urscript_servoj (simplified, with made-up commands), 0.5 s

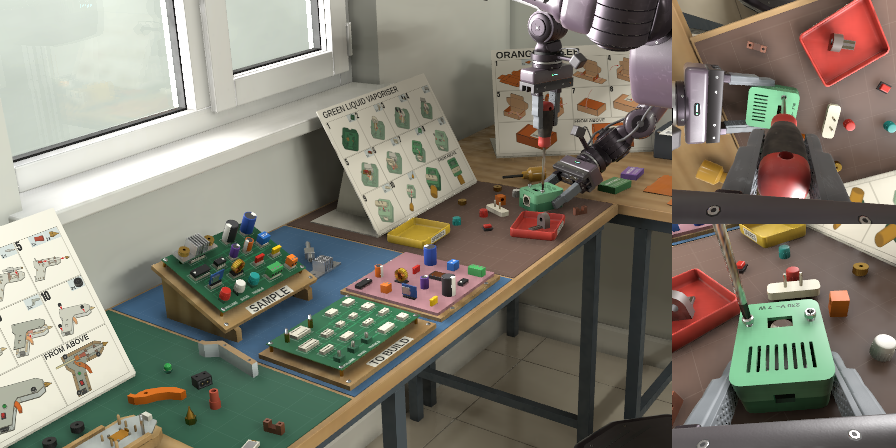R joints 61 46 -120 85 13 26 -125, 455 -69 758, 20 87 -45, 97 -23 0, 66. L joints 102 6 -106 93 -76 11 167, 435 -34 949, 0 1 -100, 16 99 1, 31. Torso joints 742. Base. Camera -827 1508 1478, 75 -56 -36, -62 -78 -6
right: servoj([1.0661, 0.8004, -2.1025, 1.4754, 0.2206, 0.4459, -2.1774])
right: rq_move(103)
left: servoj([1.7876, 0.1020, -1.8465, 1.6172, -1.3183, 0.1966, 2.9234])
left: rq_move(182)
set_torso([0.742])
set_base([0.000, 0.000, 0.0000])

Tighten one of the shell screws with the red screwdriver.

right: servoj([1.0654, 0.7993, -2.1016, 1.4734, 0.2198, 0.4473, -2.1748])
right: rq_move(126)
left: servoj([1.8945, 0.0837, -1.9756, 1.6595, -1.1709, 0.2852, 2.0672])
left: rq_move(204)
